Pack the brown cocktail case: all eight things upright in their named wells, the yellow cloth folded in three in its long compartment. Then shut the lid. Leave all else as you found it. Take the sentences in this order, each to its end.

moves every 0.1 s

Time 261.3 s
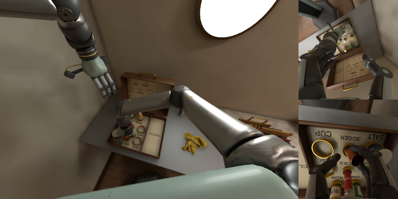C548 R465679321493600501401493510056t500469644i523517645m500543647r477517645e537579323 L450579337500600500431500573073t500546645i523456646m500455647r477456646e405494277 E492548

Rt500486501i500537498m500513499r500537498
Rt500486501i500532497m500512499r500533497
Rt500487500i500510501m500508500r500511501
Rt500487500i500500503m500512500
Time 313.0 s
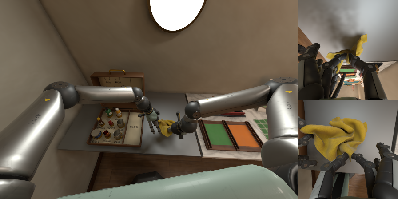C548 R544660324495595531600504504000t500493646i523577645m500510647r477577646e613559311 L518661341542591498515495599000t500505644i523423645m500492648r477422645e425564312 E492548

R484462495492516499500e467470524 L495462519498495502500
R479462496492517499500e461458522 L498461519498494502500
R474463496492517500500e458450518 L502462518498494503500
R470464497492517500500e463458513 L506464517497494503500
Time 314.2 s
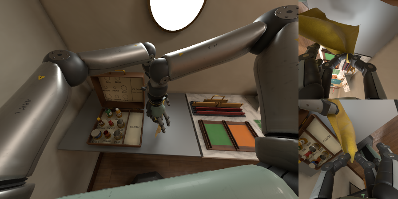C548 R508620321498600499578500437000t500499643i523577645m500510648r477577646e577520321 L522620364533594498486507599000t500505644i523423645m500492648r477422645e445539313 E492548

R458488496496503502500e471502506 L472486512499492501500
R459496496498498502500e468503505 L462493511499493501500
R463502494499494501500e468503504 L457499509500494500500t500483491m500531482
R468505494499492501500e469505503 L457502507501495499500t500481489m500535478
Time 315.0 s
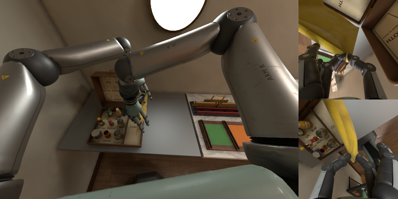C548 R482619320497600495584500446000t500499643i523577645m500512649r477577646e553521323 L493618370532595501471509595000t500504644i523423645m500491648r477422645e425538310 E492548

R486504494499495501500 L481501505501497500500
R490503494499496501500 L486501505
R494502494 L492500504
L498499503501499500500
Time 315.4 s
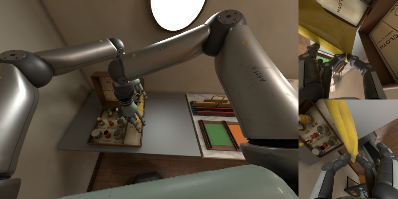C548 R477620320497600495587500450000t500499643i523577645m500512649r477577646e549522322 L486619371532595501469509595000t500503644i523423645m500490648r477422645e421539309 E492548

hold
hold
hold
hold
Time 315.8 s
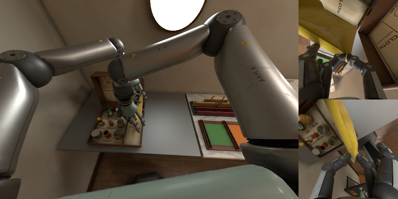C548 R477620320497600495587500450000t500499643i523577645m500512649r477577646e548522322 L486619371532595501468510594000t500502644i523423645m500490648r477422645e420539309 E492548

hold
hold
hold
hold
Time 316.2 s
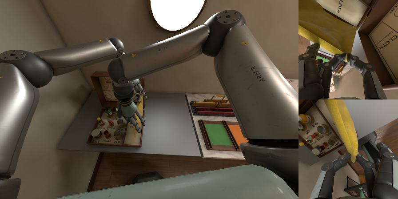C548 R477620320497600495587500450000t500499643i523577645m500512649r477577646e548522322 L486619371532595501468510594000t500503644i523423645m500490648r477422645e420539309 E492548

hold
hold
hold
hold
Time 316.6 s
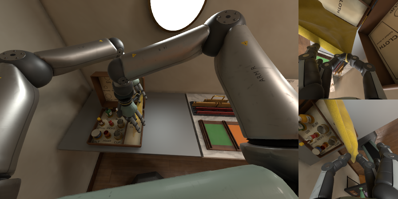C548 R477620320497600495587500450000t500499643i523577645m500512649r477577646e548522322 L486619371532595501468510594000t500503644i523423645m500490648r477422645e420539309 E492548

hold
hold
hold
hold
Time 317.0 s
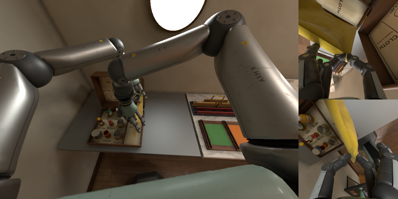C548 R477620320497600495587500450000t500499643i523577645m500512649r477577646e548522322 L486619371532595501468510594000t500503644i523423645m500490648r477422645e420539309 E492548

hold
hold
hold
hold
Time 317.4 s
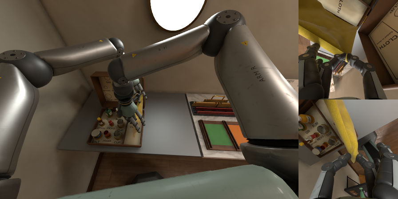C548 R477620320497600495587500450000t500499643i523577645m500512649r477577646e548522322 L486619371532595501468510594000t500503644i523423645m500490648r477422645e420539309 E492548

hold
hold
R501508494499498500500 L501506500502498499500
R502516494499497500500 L500514498502497499500
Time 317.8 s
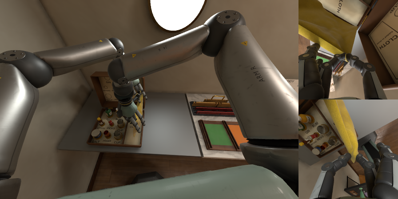C548 R477621320497600495587500451000t500499643i523577645m500512649r477577646e548522323 L486620371532595501468509594000t500502644i523423645m500490648r477423645e419539309 E492548

R502520494499497500500 L499519497502497500500
R502519495499497500500 L499517498502497500500
R503516495 L500515497502498499500
R503512495500498501500 L500511498502498499500e495505499
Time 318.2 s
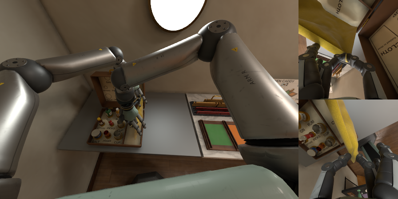C548 R478629319497600493589499454000t500499643i523577645m500512649r477577646e547527324 L485627369532595503465508593000t500502643i523423645m500490648r477423645e416544309 E492548

R502507496 L501506498e500502500
R502503497 L502501500
hold
Lt500475482
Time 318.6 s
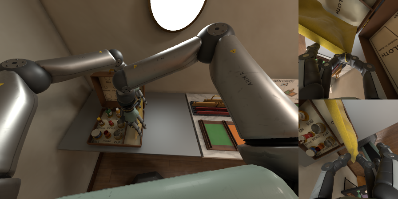C548 R478631319497600494589500454000t500499643i523577645m500512649r477577646e547528325 L485629369532595504464508593000t500502643i523423645m500490648r477423645e416544309 E492548

hold
hold
hold
hold
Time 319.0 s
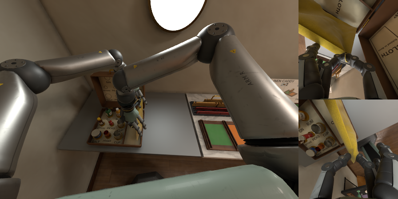C548 R478631319497600494589500454000t500499643i523577645m500512649r477577646e548528324 L485629369532595504464508593000t500502643i523423645m500490648r477423645e416544309 E492548

hold
hold
hold
hold
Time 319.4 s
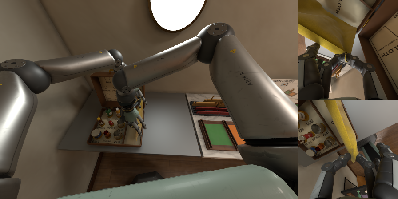C548 R478631319497600494589500454000t500499643i523577645m500512649r477577646e547528324 L485629369532595504464508593000t500502643i523423645m500490648r477423645e415544309 E492548

hold
hold
hold
hold
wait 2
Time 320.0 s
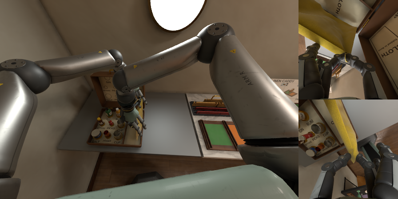C548 R478631319497600494589500454000t500499643i523577645m500512649r477577646e547528325 L485629369532595504464508593000t500502643i523423645m500490648r477423645e415544309 E492548

R501508499 L501507499
R500515501 L499515497500500500500
R491515500499499500500 L489515498
R482511500 L479511500
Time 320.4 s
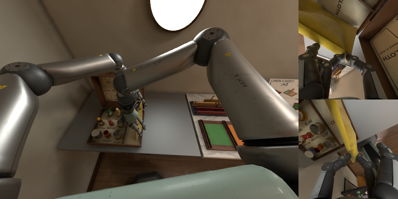C548 R476635319497600493589500455000t500499643i523577645m500512649r477577646e545531325 L483634369532595504464508593000t500502643i523423645m500490648r477423645e414546308 E492548

R476510500500498500500 L473509501501499499500
R476510499 L474510500501498499500t500477484m500545467
R480514498501498500500 L477514500t500476483m500546465
R485518499 L482517500500498500500t500475482m500548463
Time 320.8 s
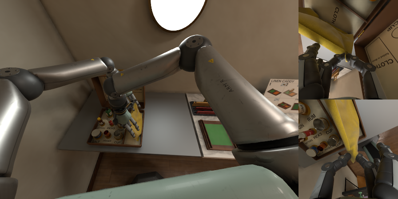C548 R467639320497600493590499456000t500499643i523577645m500512649r477577646e535535324 L474638369533594505462508592000t500502643i523423645m500490648r477423645e408549306 E492548

R488519499500498500500 L485518501t500476484m500546466
R490518500 L486517501501498501500
R490516499500498501500 L488515500t500478486m500543470
R491514498 L489512499500499500500t500479487i500501500m500542471r500501500
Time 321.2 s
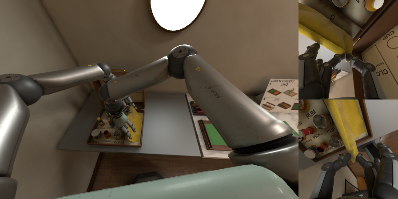C548 R461647320497600492591499458000t500499643i523577645m500512649r477577646e528541322 L466646369532595506460508591000t500502643i523423645m500490648r477423645e404553304 E492548

R494511498 L491509500500499500500t500478486m500543470
R498510499501499500500 L496508500t500476483i500499500m500546465
R510515499500498499500 L509514499500496500500t500475482i500499500m500548463r500499500
R522521498499498498500e505509503 L520521498500493500500
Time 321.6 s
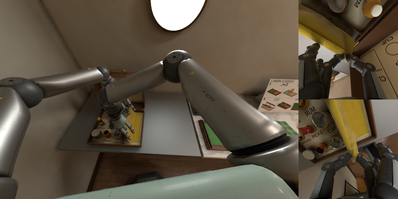C548 R460653320498600493591499459000t500499643i523577645m500512649r477577646e526544322 L464652370532594506458508590000t500502643i523422645m500490648r477423645e405556305 E492548

R527523497499499498500 L525523498500492500500t500477485m500545467
R527523498499499498500 L525522498500492500500t500482489i500503501m500539475r500503501
R525522497499499498500 L523522498500493500500t500487493i500505502m500531483
R523520497499499497500 L521521498500493499500t500488494i500502501m500530484
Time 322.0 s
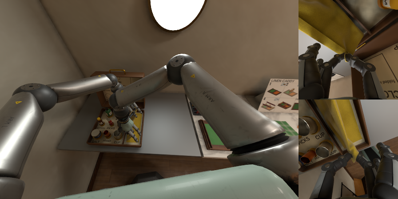C548 R470662320501600491592495461000t500499643i523577645m500512649r477577646e530548324 L474662369531595509448509585000t500502643i523425646m500490648r477425646e410564306 E492548

R522519497 L519519498500493499500t500489495m500528486r500499500
R521518498499498498500 L519517498501494500500i500498499
R519517497499498498500 L518516498501494500500t500489494i500498499m500528485r500498499
R518515498 L517515498500495500500e515511502
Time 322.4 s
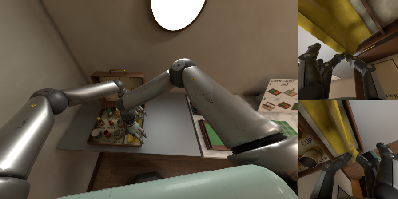C548 R478670319505599490592492462000t500499643i523577645m500512649r477577646e533552325 L482670368531594512440509580000t500502643i523424646m500490649r477424646e415570307 E492548

R516514498500500499500 L514513499500495500500e515508503
R514512498500499498500 L513512499500496500500t500486492i500499499m500533481
R512509497 L509510498500497500500t500489494i500499500m500528485
R507506498499499499500 L505506498500498500500t500486492m500533481
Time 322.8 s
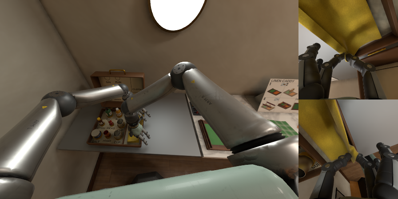C548 R484675319507599490592490463000t500499643i523577645m500512649r477577646e535555326 L487676368530595513436510576000t500502643i523423645m500490648r477423645e420574308 E492548

R495505499499500498500 L493504500500498499500t500483490m500537477
R483504499499500497500e479512492 L483503501499499498500t500480488m500540473
R476504499499500497500e477518490 L476503501499500498500t500478486m500543469
R475503499499499497500e476522489 L475503501499501499500t500475483m500546464
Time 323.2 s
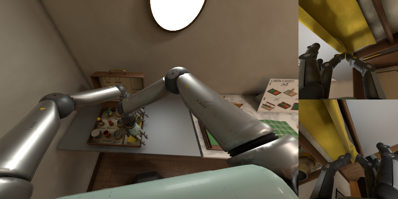C548 R478678320510599488592486463000t500499643i523577645m500512649r477577646e529560323 L481678369531594512435512575000t500502643i523423645m500490648r477423645e417575307 E492548

R480504499499498497500e478521488 L477504500499501499500t500474482m500548462
R484504499499498498500e480520489 L480503500
R487505499499498498500e481517488 L483503500500501500500
R489504498499498498500e481514488 L485503501500502500500
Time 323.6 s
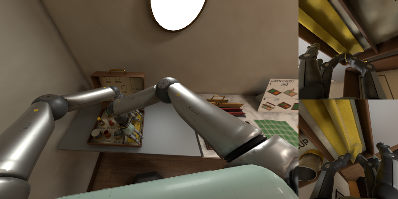C548 R471679320514598486592482466000t500499643i523577645m500512649r477577646e521567319 L472679369533594511436513576000t500502643i523423645m500491648r477423645e412575305 E492548

R492503499500498499500e485507490 L488502501
R494502498e488504493 L491502500
R497501498500499500500e493503495 L496500499
hold
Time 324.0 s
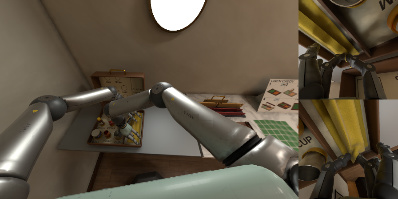C548 R467681320516598486593481468000t500499643i523577645m500512649r477577646e516570316 L468681369533594510437514577000t500502643i523423645m500491648r477423645e411575305 E492548

R502499499 L501498500
hold
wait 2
Rt500522486i500503499m500456467r500503498 Lt500479486i500497498m500542469r500496498
Rt500504496i500511494m500476485r500513493 Lt500496495i500487493m500522486r500487493
